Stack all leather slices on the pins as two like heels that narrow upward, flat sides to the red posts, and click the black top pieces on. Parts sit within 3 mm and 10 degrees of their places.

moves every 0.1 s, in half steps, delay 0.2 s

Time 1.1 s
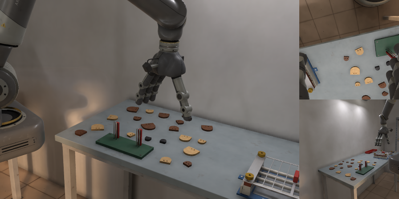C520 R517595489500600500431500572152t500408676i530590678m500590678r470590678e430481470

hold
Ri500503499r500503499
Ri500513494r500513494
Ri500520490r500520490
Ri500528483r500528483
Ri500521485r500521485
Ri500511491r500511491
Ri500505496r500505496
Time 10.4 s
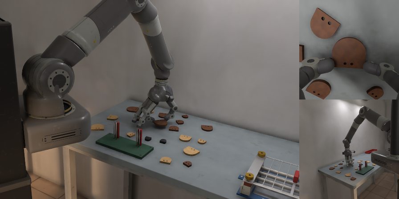C520 R517654594500600500409500459049t500462661i530611668m500534660r470611668e484515535

R423448424500516500500i500494503m500486495r500494503
R422458423498540501500t500510496i500495503r500495503e431432453
R420462419499562503500i500495502m500485494r500495502e424438458
R418466421499572503500t500511496i500496502m500484494r500496502
R417470419498574501500i500496502r500496502
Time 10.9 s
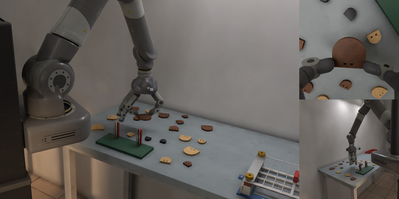C520 R497640575501600501402501480049t500462661i530601673m500534660r470601673e469495522

R417474419498574501500
R420480424498568501500t500511495i500497502r500497502
R438492438497546502500
R459502458497522502500
R481504479498508501500
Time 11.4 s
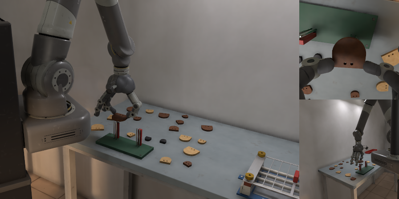C520 R474633553501600501411500545049t500462661i530596676m500534660r470596676e448481507

R494502495
hold
hold
hold
hold
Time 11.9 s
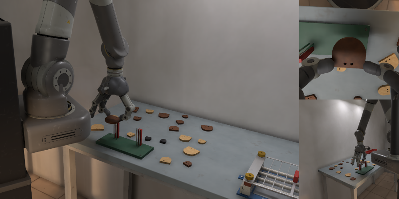C520 R471633549501600500414500550049t500462661i530595676m500534660r470595676e445480504

R502504499
R502510499
R500512500
R500510500
R499506498
R499506498
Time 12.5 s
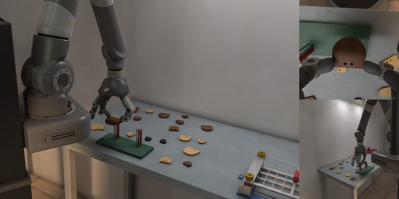C520 R471635549500600500413500550049t500462661i530595676m500534660r470595676e446480506

R500508500
R500510500
R500510500
R500512500
R500508500
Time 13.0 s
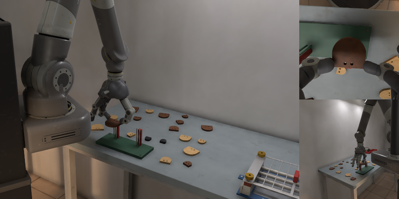C520 R471637549500600500413500550049t500462661i530595676m500534660r470595676e447481508

hold
hold
hold
hold
R500530500
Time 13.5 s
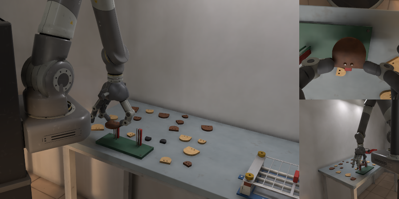C520 R471639549500600500413500550049t500462661i530595676m500534660r470595676e448482509

R500562500
R500576500
R500568500
R499544498
R502520499t500509496i500499500m500488496r500499500
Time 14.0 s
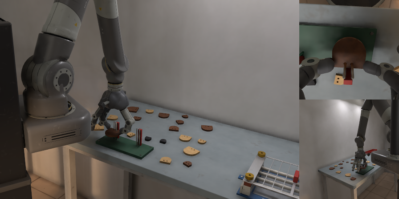C520 R471650549500600500414500550049t500462661i530595676m500534660r470595676e454488520

Rt500503499i500499500m500496499r500499500
R499498498t500499501i500501500m500500501r500501500
Rt500498503i500501500m500501503r500501500
R500500500m500502503
hold
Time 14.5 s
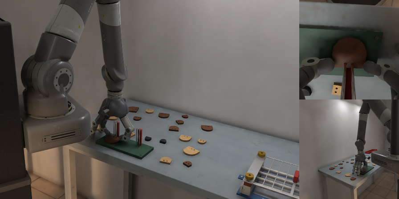C520 R471656549500600500413500550049t500462661i530595676m500535661r470595676e457492525

hold
R500480500
R500454500
R500420500500502500500i500511494m500500501r500511494e456454426
R501396504500508500500i500517490r500517490e440448410
R505400528501536502500t500500499i500520487r500520487e444462429
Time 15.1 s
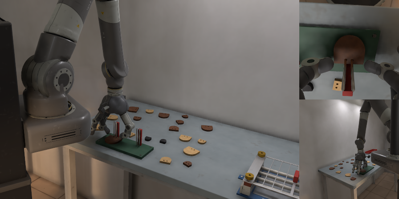C520 R471651549501600500414500550053t500461664i530596676m500537664r470596676e455488520

R509418552499568503500i500516489r500516489e462482466
R514450566498588501500i500513491r500513491
R514474569498598501500i500508494m500501500r500508494
R512490567498600501500i500504496r500504496
R514498566500598500500
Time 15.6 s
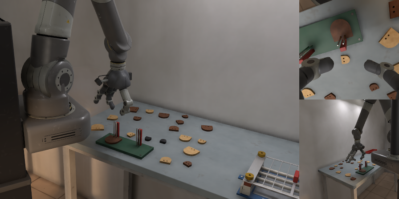C520 R473628559500600501444500583053t500461663i530620661m500537665r470620661e443480506

R512504567500600500500i500502498r500502498
R512508570500602500500i500503497r500503497
R515510570502602499500i500503497r500503497
R514512569502602499500i500505496r500505496
R512514567502604499500i500503497r500503497e477534562
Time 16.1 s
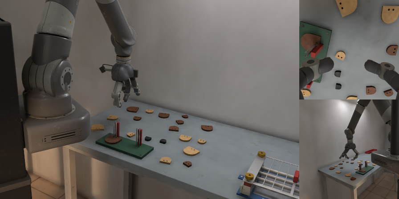C520 R476628577500600499537501593054t500461662i530621660m500538665r470621660e442486521

R512518567502604499500e474538564
R512518567502602499500i500505496r500505496e476542563
R515520567502602499500i500503497r500503497e475546562
R514522566502602499500e472552561
R512522567502604499500i500505496r500505496
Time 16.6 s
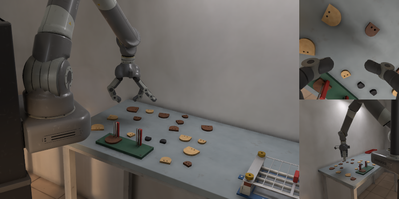C520 R480632596500600499598500519054t500461663i530620661m500538665r470620661e437496538

R512522567502604499500i500503497r500503497
R513524564502602499500
R515526563502602499500i500505496r500505496
R513528564502602499500i500503497r500503497
R514532569502602499500
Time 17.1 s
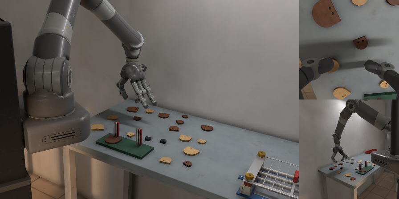C520 R483638615500600499570500428054t500461663i530620661m500538665r470620661e429512555

R515538575502598499500i500505496r500505496
R512540567502570499500i500505496r500503497
R511536551502536499500
R508522529503514501500i500503497r500505496
R504508509503504501500r500505496
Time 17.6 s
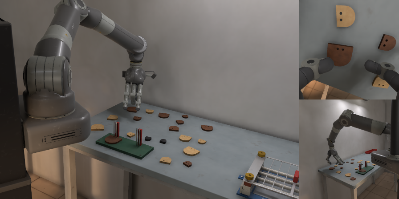C520 R487648634500600499488499401054t500461663i530622660m500538665r470621660e426536569

hold
Rr500503497
hold
hold
R502514499
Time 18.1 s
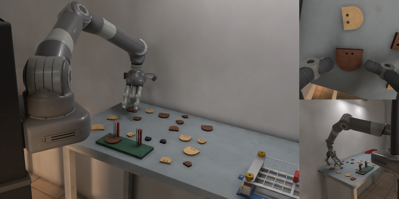C520 R488650638500600500481500402054t500461663i530625657m500538665r470624658e428540571

R502528499
R502530499
R499522498
R499518498
R502516499t500502497m500496495
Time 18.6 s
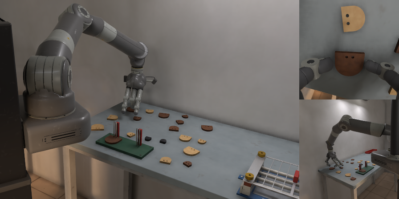C520 R488655638500600500482500402054t500461663i530625657m500538665r470624657e429543571

R503514501t500504495m500495495
R500512500t500504496m500495497
Rt500501500m500499500
Rt500501503i500497503m500495499r500497502
R499502498i500494505r500494505
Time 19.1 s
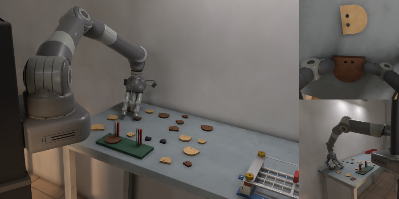C520 R488659638500600500482500402048t500463659i530625657m500535661r470625657e429545572

R501500497i500494505r500494505
R501500497
R500500500i500495504r500495504
R500498500
Rt500504498i500495503m500495498
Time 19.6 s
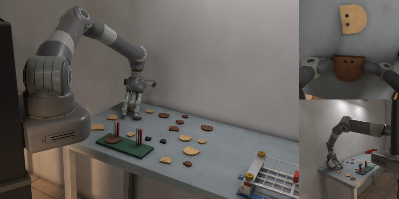C520 R488658637500600501482501402049t500462662i530620661m500534661r470618662e429544572

hold
Rt500505497i500496503m500494497r500498502
Ri500496503m500493497r500496503
Rt500505497i500495504m500492497r500496503
R502498499t500506497i500493505m500491497
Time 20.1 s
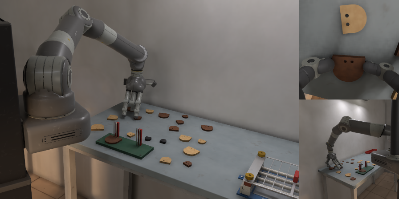C520 R488658637500600500482500402049t500462661i530616664m500534661r470615665e429545572

R501482497t500507497i500493505m500490497r500497502
R500462493502498499500i500493505m500489496r500497502
R501436470502488499500t500508497i500494503r500497502
R504420443500478500500i500496502m500488496r500497502
R506422418500470500500t500509496i500496502m500487495r500497502
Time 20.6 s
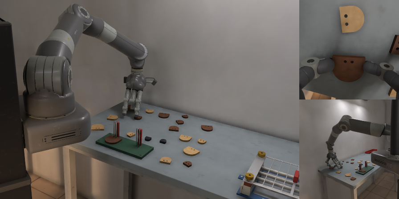C520 R488654637500600500482500402049t500462661i530609669m500534661r470610669e428541571

R508436399498462501500i500496502m500486495r500497502
R506450389498456501500t500510496i500495503m500485495r500497502
R508460385498456501500e501416441
R508470382497456499500t500511496i500495502m500484494r500497501e505424438
R507476381497456499500e515428434
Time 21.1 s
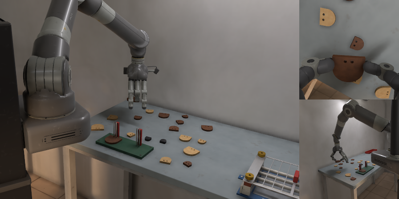C520 R490636614500600501513501401049t500462661i530602673m500534661r470606671e426515557

R508480378497456499500i500496502r500497502
R509484377498456501500t500511495r500494503
R508492378497456502500
R508496378497458499500i500498501r500498501
R508500378497458499500r500498501
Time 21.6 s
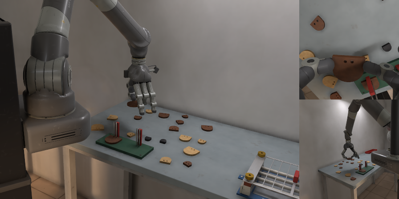C520 R492629581500600501553501415049t500462661i530596675m500534661r470601674e430495538

R509502379497458499500
R510510381498462501500
R508518389498470501500
R506524418497482499500
R503524449
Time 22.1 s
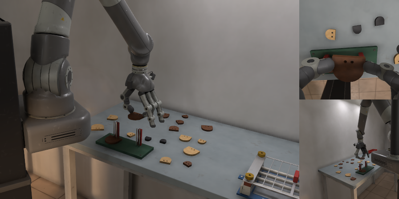C520 R494630548500600501582501442049t500462661i530595676m500535661r470597676e439484519

R501516477
R500506493
R500502500500500500500
hold
hold
